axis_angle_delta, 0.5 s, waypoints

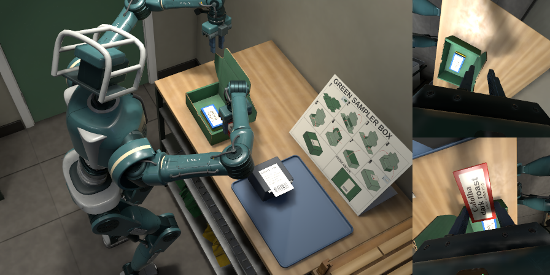R 448 -135 124, 1 0 -100, -100 2 -1, 56. L 537 165 232, -1 -13 -99, 97 22 -4, 30. Base. Camera -161 -985 1490, 30 51 -81, 88 -47 3

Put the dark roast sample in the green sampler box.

right position: -0.1 15.4 -0.9; rotation: 0.22 -0.02 -0.98 1.7; gripper: 4.6
left position: 0.0 0.0 0.0
base: 0.0 0.0 0.0
